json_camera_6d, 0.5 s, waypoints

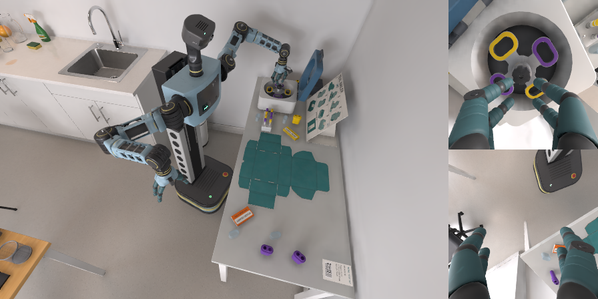R -225 160 919, 1 62 79, 77 -51 39, 112, tips 19 -66 131, 19 66 131, -19 66 131, -19 -66 131. L 384 -487 1545, 1 61 79, -79 49 -37, 30, tips 18 23 131, 19 -23 131, -19 -23 131, -19 23 131. Base. Camera 1094, -1 -61 -79
{"right": {"position": [-0.225, 0.160, 0.919], "rotation": [-0.639, -0.603, 0.478, 0.769, -0.508, 0.388], "gripper": 0.112, "thumb": [0.019, -0.066, 0.131], "index": [0.019, 0.066, 0.131], "middle": [-0.019, 0.066, 0.131], "ring": [-0.019, -0.066, 0.131]}, "left": {"position": [0.384, -0.487, 1.545], "rotation": [0.617, 0.618, -0.487, -0.787, 0.493, -0.371], "gripper": 0.030, "thumb": [0.018, 0.023, 0.131], "index": [0.019, -0.023, 0.131], "middle": [-0.019, -0.023, 0.131], "ring": [-0.019, 0.023, 0.131]}, "base": [0.000, 0.000, 0.000]}

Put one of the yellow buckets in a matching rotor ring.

{"right": {"position": [-0.225, 0.160, 0.919], "rotation": [-0.639, -0.603, 0.478, 0.769, -0.508, 0.387], "gripper": 0.112, "thumb": [0.019, -0.066, 0.131], "index": [0.019, 0.066, 0.131], "middle": [-0.019, 0.066, 0.131], "ring": [-0.019, -0.066, 0.131]}, "left": {"position": [0.362, -0.503, 1.556], "rotation": [0.808, 0.460, -0.367, -0.589, 0.644, -0.489], "gripper": 0.030, "thumb": [0.018, 0.023, 0.131], "index": [0.019, -0.023, 0.131], "middle": [-0.019, -0.023, 0.131], "ring": [-0.019, 0.024, 0.131]}, "base": [0.000, 0.000, 0.000]}
